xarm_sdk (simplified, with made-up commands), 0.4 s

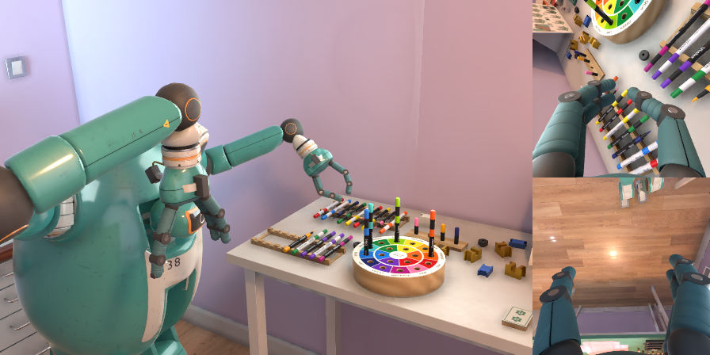R 302 -189 334, 0 0 -100, 18 98 0, 126, tips 0 -75 146, 12 74 147, -12 74 147. L 265 629 132, 70 -10 -71, -67 -45 -59, 16, tips 0 17 146, 12 -16 147, -12 -16 146. Base. Camera 829 -924 764, -44 84 -33, 89 45 -5
right.set_servo_cartesian([302.5, -188.9, 334.2, -179.7, -0.1, 169.8])
right.set_gripper_position(850)
right.move_thumb(0.0, -74.9, 145.6)
right.move_index(11.5, 73.6, 146.7)
right.move_middle(-11.5, 73.6, 146.7)
left.set_servo_cartesian([264.9, 629.1, 131.7, -140.1, -22.2, -73.4])
left.set_gripper_position(109)
left.move_thumb(0.0, 17.3, 145.7)
left.move_index(11.5, -16.1, 146.9)
left.move_middle(-11.5, -15.8, 146.4)
base.move(0.0, 0.0, 0.0)

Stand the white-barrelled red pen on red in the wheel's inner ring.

right.set_servo_cartesian([302.4, -189.0, 334.4, -179.6, -0.2, 169.9])
left.set_servo_cartesian([175.1, 678.3, 84.0, -144.3, 0.7, -88.4])
left.set_gripper_position(107)
left.move_thumb(0.0, 16.6, 145.4)
left.move_index(11.5, -15.8, 146.7)
left.move_middle(-11.5, -15.1, 146.0)
base.move(-0.1, 0.0, 0.0)
